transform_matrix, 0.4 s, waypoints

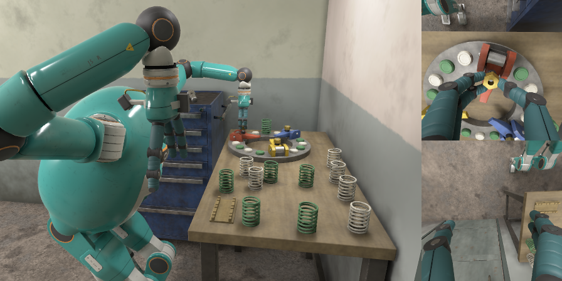R 328 -418 1069, 0 0 -100, 0 100 0, 126, tips 0 -75 146, 12 74 147, -12 74 147. L 404 492 898, 0 -4 -100, 4 100 -4, 17, tips 0 17 144, 12 -18 146, -12 -14 145. Base. Camera 503 -920 1287, -17 93 -31, 98 17 -2
right matrix: -1.000 -0.002 -0.002 0.328 -0.002 1.000 0.004 -0.418 0.002 0.004 -1.000 1.069; gripper: 0.126; thumb: 0.000 -0.075 0.146; index: 0.012 0.074 0.147; middle: -0.012 0.074 0.147
left matrix: -0.999 0.041 0.003 0.404 0.041 0.998 -0.042 0.492 -0.005 -0.042 -0.999 0.898; gripper: 0.017; thumb: 0.000 0.017 0.144; index: 0.012 -0.018 0.146; middle: -0.012 -0.014 0.145
base: 0.000 0.000 0.000

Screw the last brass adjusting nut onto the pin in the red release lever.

right matrix: -1.000 -0.001 -0.002 0.328 -0.001 1.000 0.004 -0.418 0.002 0.004 -1.000 1.069
left matrix: -0.999 0.041 0.004 0.404 0.041 0.998 -0.042 0.493 -0.005 -0.042 -0.999 0.891; gripper: 0.002; thumb: 0.000 0.000 0.137; index: 0.012 0.001 0.138; middle: -0.012 -0.005 0.142
